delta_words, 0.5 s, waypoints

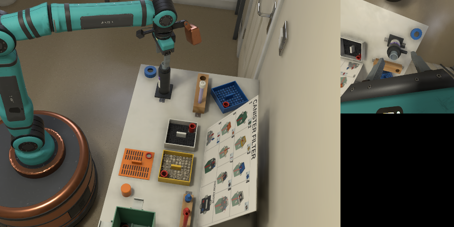R 1 1089 1026, 0 100 0, -38 0 93, 72. Camera 1294, 2 82 57, 100 -3 0

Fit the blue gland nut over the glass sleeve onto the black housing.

R left 39 up 4 away 65 ccw 26
